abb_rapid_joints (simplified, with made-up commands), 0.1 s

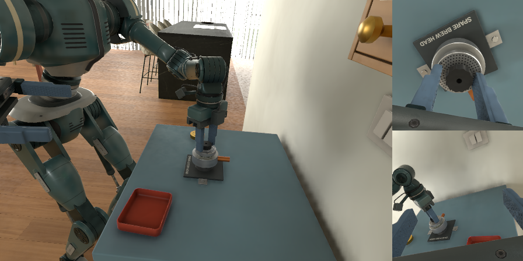R joints -10 21 50 130 -83 73 -29, 379 -347 269, 82 56 -7, 54 -82 -19, 110. L joints 63 -3 -58 63 49 -104 33, 523 -24 83, 1 2 -100, 34 94 2, 40. Torso joints 350. Base. Camera 717 -585 431, -33 82 -46, 91 40 6
T_ROB_R: MoveAbsJ [-10.0,21.0,49.8,130.0,-83.3,73.2,-29.3], v10, fine, tool0;
T_ROB_R: g_MoveTo 110.0;
T_ROB_L: MoveAbsJ [63.2,-2.6,-58.1,62.8,49.0,-103.7,32.6], v10, fine, tool0;
T_ROB_L: g_MoveTo 39.6;
Set_torso [350.3];
Set_base [0.0,0.0,0.0];

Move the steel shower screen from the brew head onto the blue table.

T_ROB_R: MoveAbsJ [-10.1,20.9,49.8,129.9,-83.3,73.2,-29.4], v10, fine, tool0;
T_ROB_L: MoveAbsJ [65.9,-0.9,-63.3,62.7,54.8,-100.9,4.5], v300, fine, tool0;
Set_base [0.0,0.1,0.0];
